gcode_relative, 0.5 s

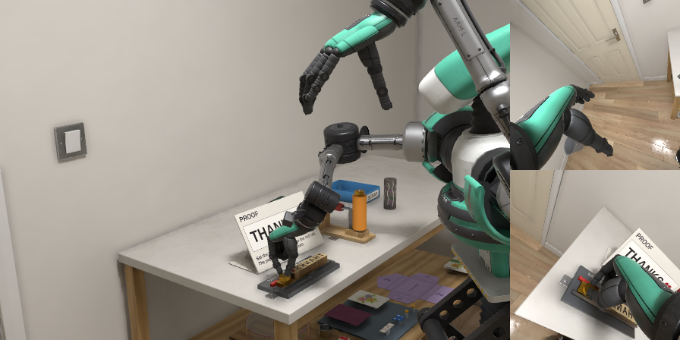R 481 -74 50, -1 1 -100, 78 -62 -1, 0, tips 15 37 124, 16 59 125, 6 44 74, -10 40 66, -21 39 59. L 377 356 511, 1 0 -100, -100 0 -1, 96, tips 15 12 123, 21 -106 124, 4 -106 125, -13 -107 122, -28 -104 102. Base. Camera 479 1275 652, 4 -97 -25, -100 -3 -4

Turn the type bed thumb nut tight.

T1 G91 G1 X-0.4 Y0.2 Z9.0 A-0.3 B-0.4 C-18.7 S4.4
T1 M100 (thumb) 0.0 -1.6 1.1
T1 M100 (index) 0.0 -1.2 -0.1
